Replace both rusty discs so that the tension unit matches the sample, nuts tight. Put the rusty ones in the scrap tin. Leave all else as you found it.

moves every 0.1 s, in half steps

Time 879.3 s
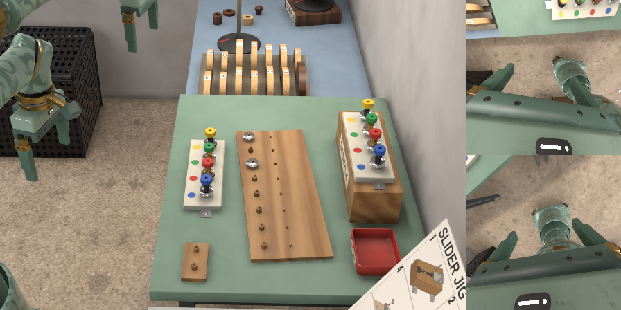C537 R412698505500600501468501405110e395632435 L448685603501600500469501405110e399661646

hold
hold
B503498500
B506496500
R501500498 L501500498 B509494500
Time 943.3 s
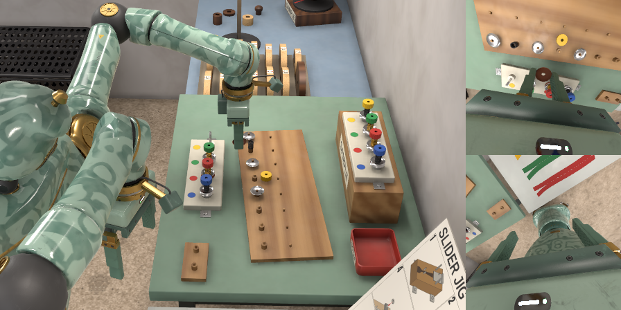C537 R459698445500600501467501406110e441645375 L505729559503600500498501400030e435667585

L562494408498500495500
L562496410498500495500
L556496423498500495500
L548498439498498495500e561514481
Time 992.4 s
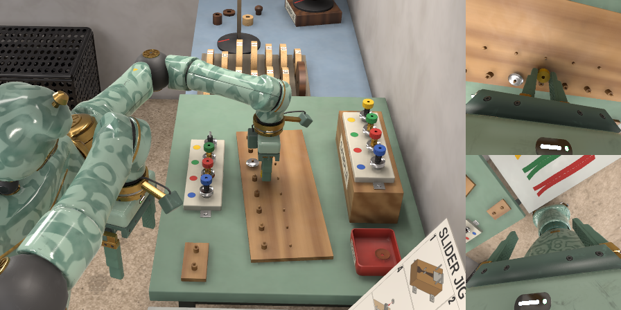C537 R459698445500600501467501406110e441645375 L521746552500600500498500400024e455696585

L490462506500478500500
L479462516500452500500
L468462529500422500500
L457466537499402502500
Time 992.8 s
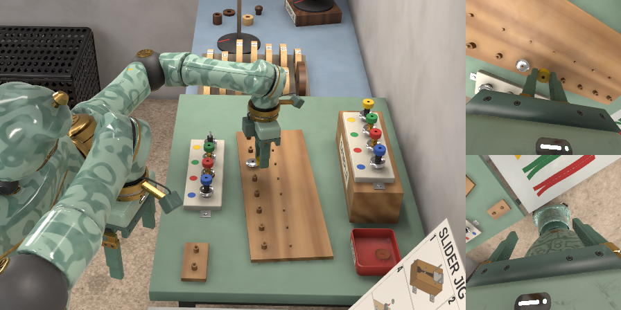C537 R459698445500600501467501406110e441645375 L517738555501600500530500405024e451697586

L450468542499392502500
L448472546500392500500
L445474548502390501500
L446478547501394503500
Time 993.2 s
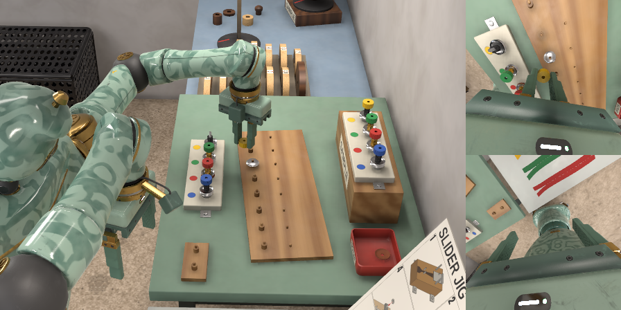C537 R459698445500600501467501406110e441645375 L506732564501600500589499454024e440700589

L453482541499406502500
L460488536500422500500
L464490531502432501500e453476505
L476494522500454500500e462470504
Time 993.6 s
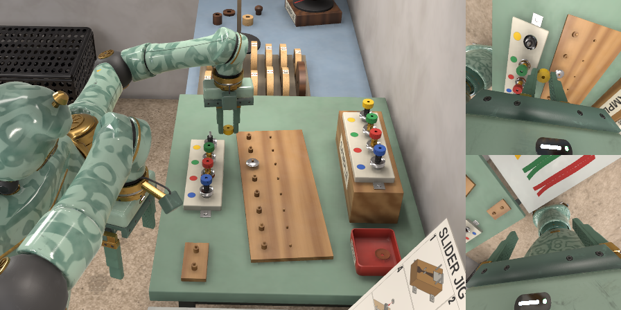C537 R459698445500600501467501406110e441645375 L498730572501600500599499512024e430698590

L490496511500480500500
hold
hold
hold
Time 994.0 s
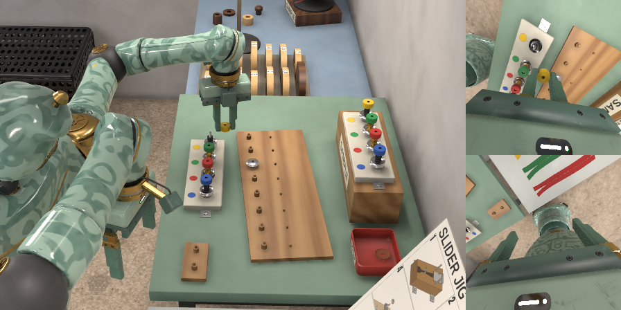C537 R459698445499600501467501406110e441645375 L497730574501600500598499521024e428696591

hold
L490498506500512500500
L479500516500524500500
L463504529500536500500
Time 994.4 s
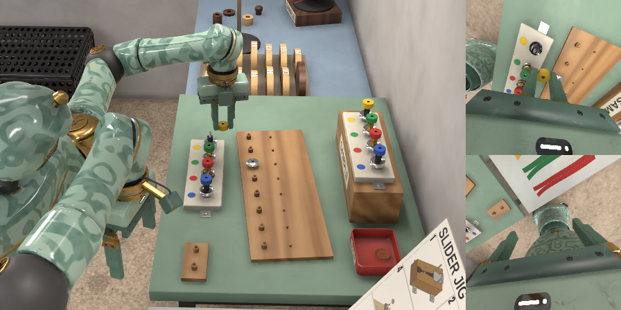C537 R459698445500600501467501406110e441645375 L495730575501600500599499513024e426696591

L454508538500542500500
L463516529502540501500
L479520514502532501500
L493514505
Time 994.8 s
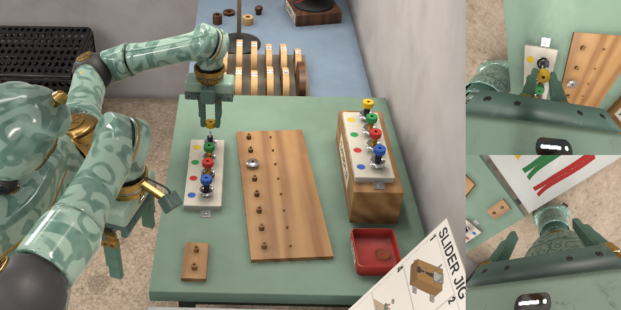C537 R459698445500600501467501406110e441645375 L488733581501600500599499485024e419701590

L496504503499506502500
hold
L500498500500500500500
hold
hold
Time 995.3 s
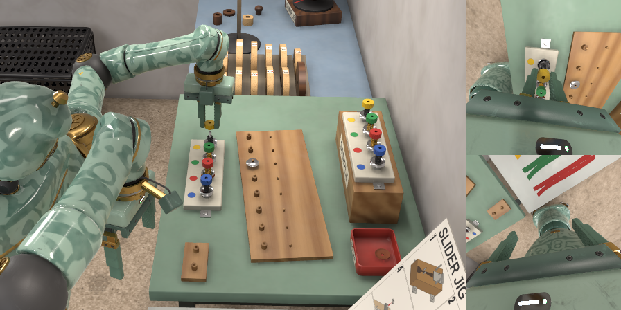C537 R459698445500600501467501406110e441645375 L488733581500600500599500483024e419701590

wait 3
L498502499
L498506499
L498510499
L499512497
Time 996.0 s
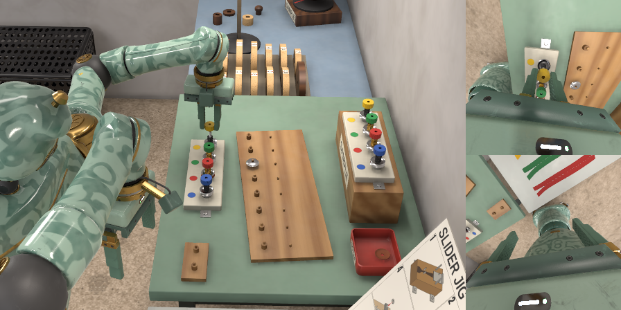C537 R459698445500600501467501406110e441645375 L488735581500600500599500483024e419702590

L500512500e501518498
L500510500e501518498
L498510499e498508499
L498512499
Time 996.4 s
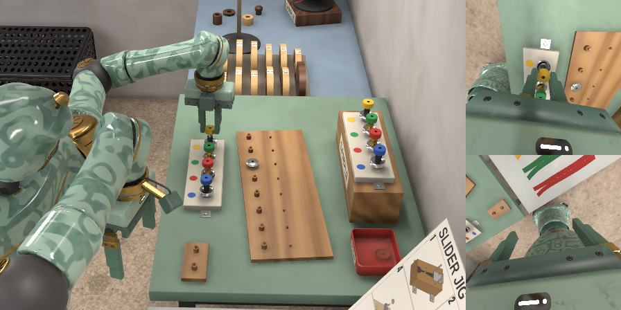C537 R459698445500600501467501406110e441645375 L488737581500600500599500483024e419705590

L498508499498500499500
hold
L498498499500500500500
hold
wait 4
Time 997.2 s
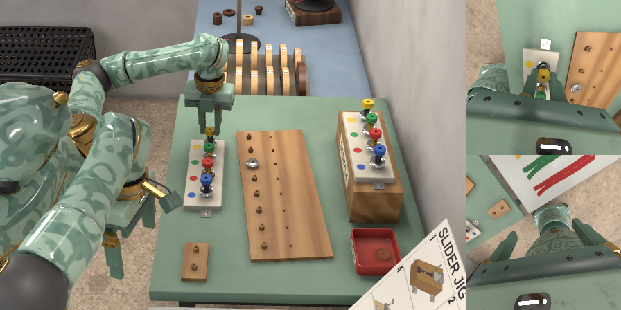C537 R459698445500600501467501406110e441645375 L488738581501600500599499483024e418705590

L496500498498546499500
L496500498498592499500
L496500498500614500500
L496500498500616500500e505516498
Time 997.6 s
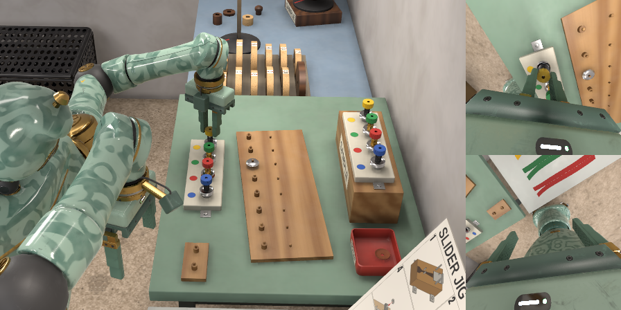C537 R459698445500600501467501406110e441645375 L488738581501600500577500436024e419708589

L498500499498616499500e503506499
L496500498500614500500e500500500
L496500498500616500500e500502500
L496500498500618500500e500502500
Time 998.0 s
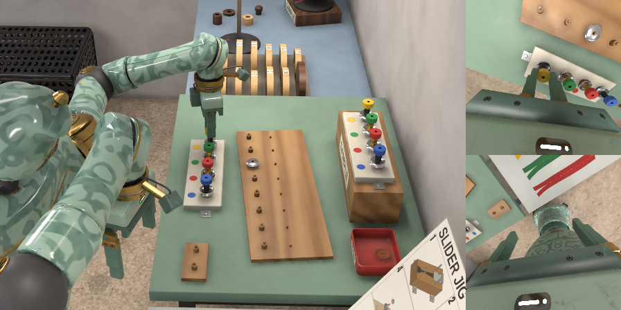C537 R459698446500600501467501406110e441645375 L488738581501600500504500400024e420709589

R498498499 L496500498500616500500e500500500
L496500498500614500500e500498500
L496500498500616500500e500500500
L496500498500616500500e500502500
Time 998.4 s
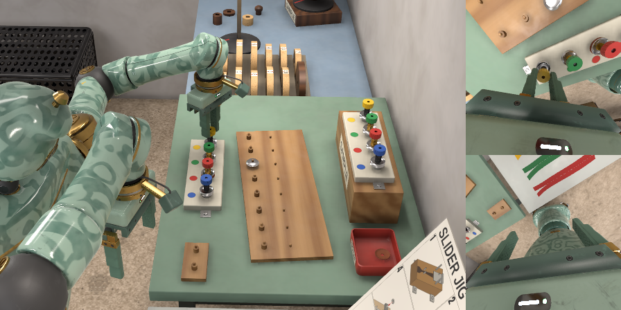C537 R459698446500600501467501406110e441645375 L488738581501600500430501429024e420709589

L496500498500616500500e500500500
L496500498500618500500e497498501
L498500499500618500500e497498501
L498500499500616500500e500502500
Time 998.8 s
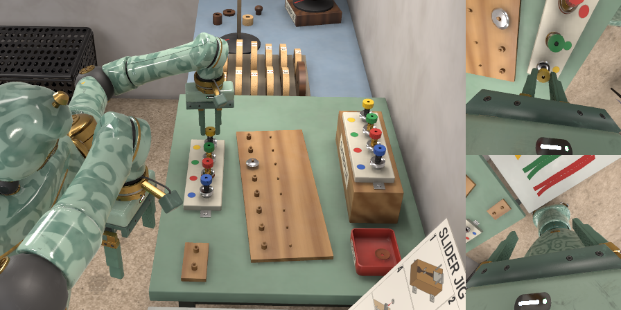C537 R459698446500600501467501406110e441645375 L488738581501600500400501504024e420709589

L498500499500616500500e497500501
L498500499500616500500e500500500
L498500499498614499500e497500501
L498500499498616499500e498504499
